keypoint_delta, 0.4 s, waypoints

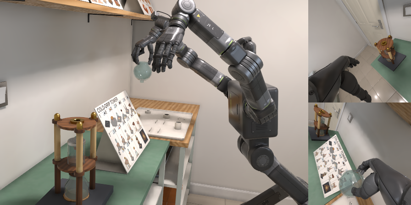R -46 173 1603, -2 100 0, -92 -2 -40, 47, tips 16 13 124, 24 75 126, 7 75 125, -10 43 56, -22 42 51. L 39 129 1075, 0 100 0, 44 1 90, 96, tips 15 12 123, 21 -106 124, 4 -106 125, -13 -107 122, -28 -104 102. Base. Camera 597, 1 23 97, 100 -6 0

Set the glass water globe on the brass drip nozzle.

R499500498486500495513501506t501519497i499491498m500491497r500500500l500500500 L498502498501499501501499501 B521552500
